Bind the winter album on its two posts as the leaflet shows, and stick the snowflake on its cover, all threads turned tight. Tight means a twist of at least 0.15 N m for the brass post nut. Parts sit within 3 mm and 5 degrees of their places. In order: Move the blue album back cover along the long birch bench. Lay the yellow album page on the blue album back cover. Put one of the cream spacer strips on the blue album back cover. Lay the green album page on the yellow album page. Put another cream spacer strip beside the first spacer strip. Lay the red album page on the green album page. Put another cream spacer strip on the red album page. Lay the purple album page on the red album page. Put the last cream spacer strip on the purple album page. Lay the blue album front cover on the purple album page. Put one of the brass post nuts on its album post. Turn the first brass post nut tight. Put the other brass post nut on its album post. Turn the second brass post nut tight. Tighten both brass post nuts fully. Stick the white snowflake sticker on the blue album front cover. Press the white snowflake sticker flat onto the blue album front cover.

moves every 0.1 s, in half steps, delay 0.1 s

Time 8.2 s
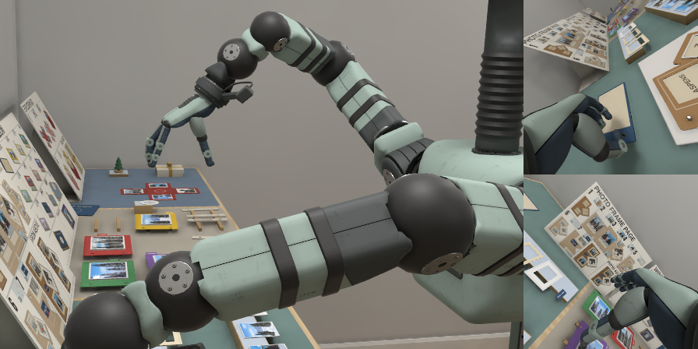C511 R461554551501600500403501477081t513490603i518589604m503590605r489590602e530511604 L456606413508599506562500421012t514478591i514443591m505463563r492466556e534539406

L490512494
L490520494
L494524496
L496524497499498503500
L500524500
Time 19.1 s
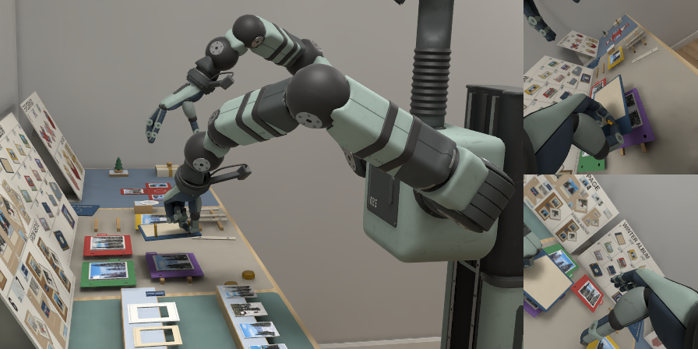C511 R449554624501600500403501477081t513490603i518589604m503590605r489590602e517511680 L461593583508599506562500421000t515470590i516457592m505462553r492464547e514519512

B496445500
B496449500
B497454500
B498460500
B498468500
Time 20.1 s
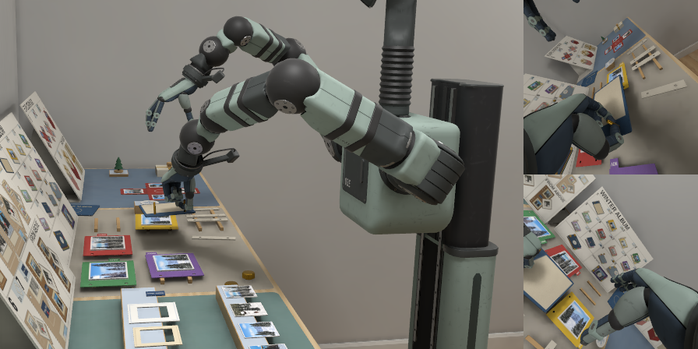C511 R443554661501600500403501477081t513490603i518589604m503590605r489590602e512511713 L455593620508599506562500421000t515470590i516457592m505462553r492464547e509519545

hold
hold
hold
L502512499500502500500
L500528496500504500500
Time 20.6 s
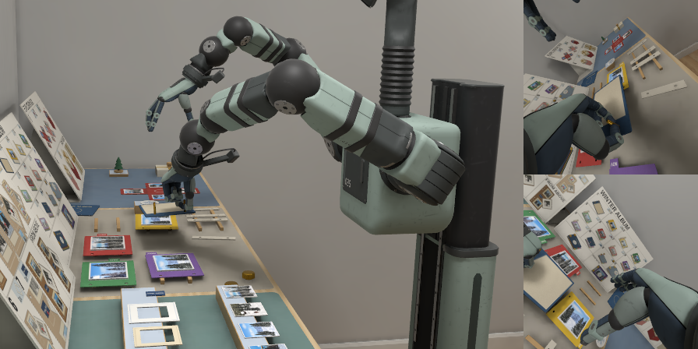C511 R444554661501600500403501477081t513490603i518589604m503590605r489590602e512511714 L455594620508599506562500421000t515470590i516457592m505462553r492464547e509519546

L498542492500504500500
L498546492501504502500
L500540496
L501532497500502500500
L502526499
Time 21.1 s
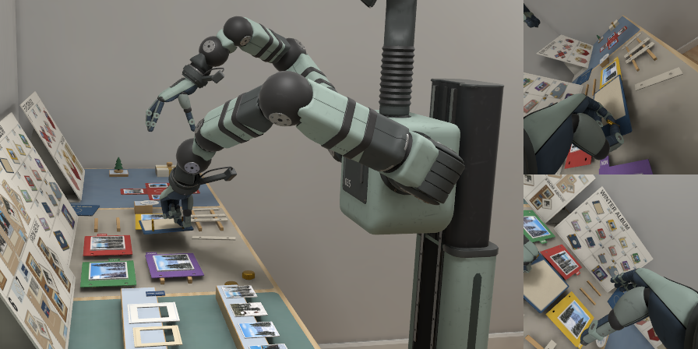C511 R443554661501600500403501477081t513490603i518589604m503590605r489590602e512511714 L455604618508599506559500419000t515470590i516457592m505462553r492464547e505525546

R504498498 L504526498
L503526496t501490495i503512490
L501528497
L501526497
L502522499
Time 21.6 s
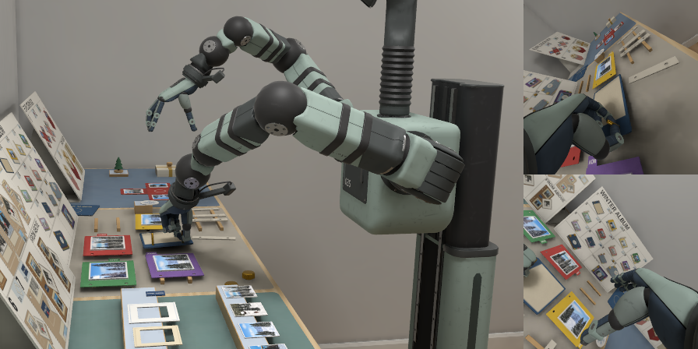C511 R444554661501600500403501477081t513490603i518589604m503590605r489590602e512511714 L454612618508599506559500419000t515470590i516457592m505462553r492464547e504529546

hold
L502504499
hold
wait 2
Rt500497499i500504498m500501499
Rt500490495i500511494m500507496r500504498
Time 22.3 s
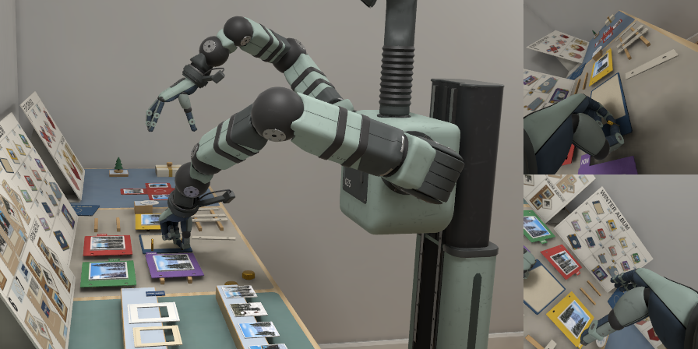C511 R444554661501600500403501477081t512489603i518590604m503590605r489590602e512511714 L454614618508599506559500419000t515470590i516457591m505462553r492464547e503531546

Rt500484491i500516490m500513492r500512493
Rt499484489i500519487m500514491r500514491
Rt499488490i500514489m500514490r500514490 L504498498
Ri500507493m500510493
Ri500504494r500507494
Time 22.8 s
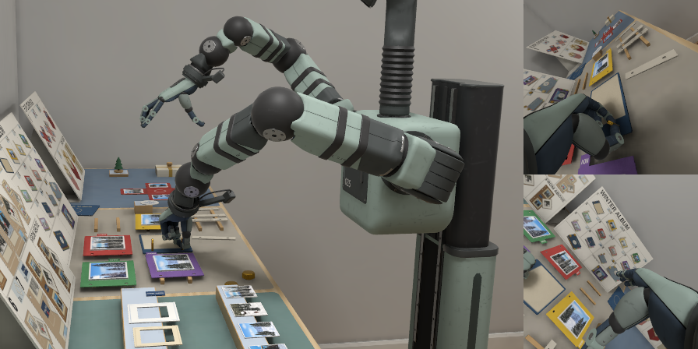C511 R444554661501600500403501477081t512470590i517608594m503609593r489607591e512511714 L455614618508599506559500419000t515470590i516457591m505462553r492464547e503531546

Ri500502496m500502498
Rt501500499
L502498499
L502500499
Lt501493497i502508494
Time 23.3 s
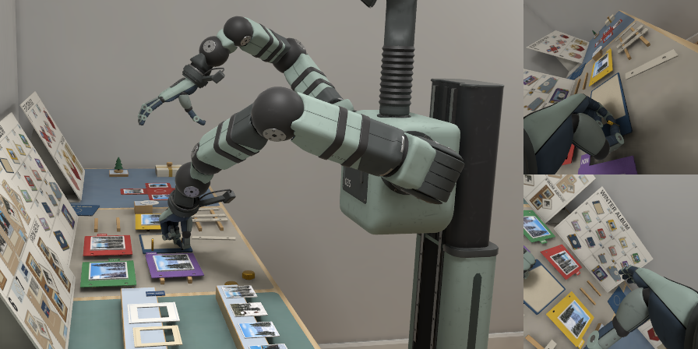C511 R444554661501600500403501477081t513469589i518610590m503611591r489611588e512511714 L454614618508599506559500419000t515470590i516457591m505462553r492464547e503531546

L502500499t500499499i500501499
Lt500501500i500499500
hold
Lt500501500i500499500
Lt500501500i500499500
Lt500504500i499496500
Lt500508501i499490500m500501504r500501503
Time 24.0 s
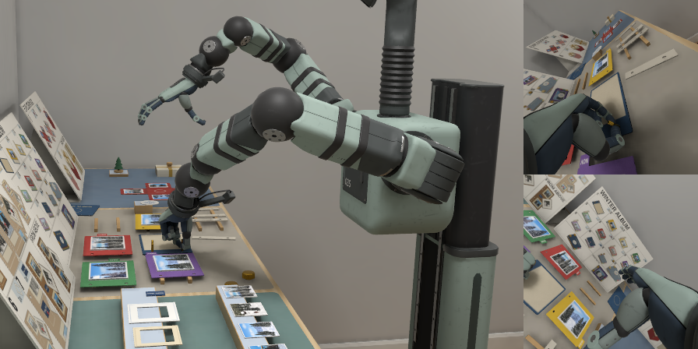C511 R444554661501600500403501477081t513469589i518610590m503611591r489611588e512511714 L454615618508599506559500419002t515473591i516454592m505462553r492464547e503531547

Lt500506501m500502506r500502505
Lt500502500m500501506r500502506
Lt500499499m500500505r500501505
Lt500498499m500499504
Lr500500502
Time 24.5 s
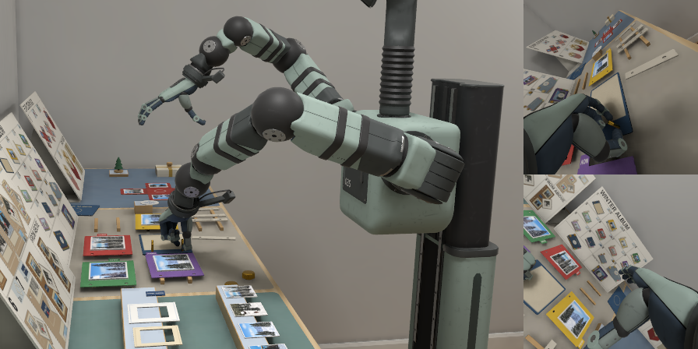C511 R444554661501600500403501477081t513469589i518610590m503611591r489611588e512511714 L454615618508599506559500419010t515477591i515445592m505464561r492466554e503531547

Lt500499500
Lt500499500
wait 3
L502494499
L502480499
L502462499
L504444498
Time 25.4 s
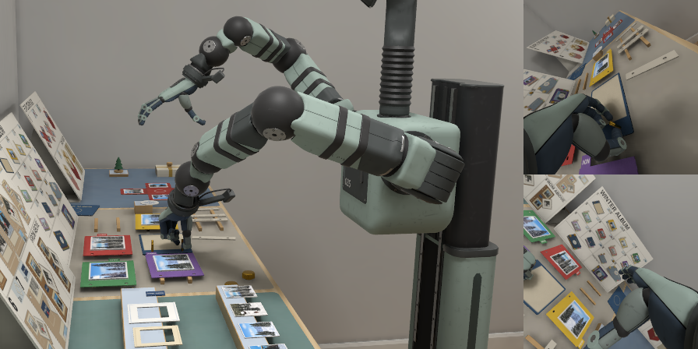C511 R444554661501600500403501477081t513469589i518610590m503611591r489611588e512511714 L454612618508599506559500419009t515476591i515445592m505463562r492466555e504528546

L507434492500498500500
L510436475500494500500e523468474
L514448451500486500500
L520466422499476503500
L526478401499470503500
